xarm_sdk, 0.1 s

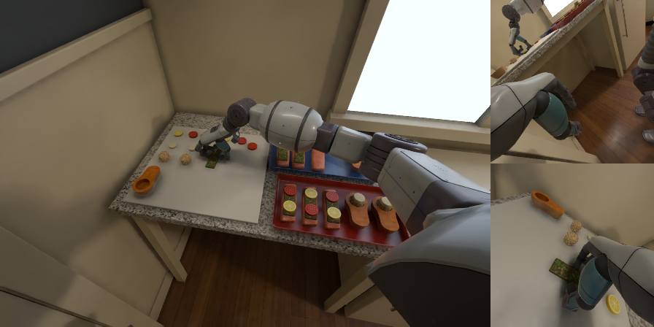R 745 -190 911, 1 -1 -100, 61 79 0, 23, tips 24 28 134, 25 88 135, 8 54 92. L 270 244 786, 5 -7 -100, -49 87 -8, 35, tips 22 -30 153, 30 -85 155, 6 -86 154. Base. Head -25 46. Camera 112 -33 1542, 63 -29 -72, -42 -91 0
right.set_servo_cartesian([744.6, -189.5, 911.5, 179.9, 0.6, 142.1])
right.set_gripper_position(164)
right.move_thumb(24.4, 27.8, 133.8)
right.move_index(25.4, 88.1, 134.7)
right.move_middle(8.4, 54.1, 92.4)
left.set_servo_cartesian([270.4, 244.3, 786.4, -175.4, 0.4, -150.3])
left.set_gripper_position(249)
left.move_thumb(21.8, -30.2, 153.1)
left.move_index(29.8, -85.3, 155.0)
left.move_middle(6.0, -85.7, 154.4)
base.move(0.0, 0.0, 0.0)
head.move(-24.9, 46.0)

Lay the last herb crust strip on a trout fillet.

right.set_servo_cartesian([744.1, -190.7, 909.5, 180.3, 0.7, 142.2])
right.set_gripper_position(132)
right.move_thumb(24.4, 29.9, 133.4)
right.move_index(25.3, 83.7, 135.7)
right.move_middle(8.4, 54.2, 92.3)
left.set_servo_cartesian([270.9, 244.0, 786.5, -175.4, 0.5, -150.3])
left.set_gripper_position(248)
left.move_thumb(21.7, -30.4, 153.1)
left.move_index(30.6, -86.0, 154.2)
left.move_middle(6.0, -85.5, 154.3)
head.move(-24.8, 46.0)
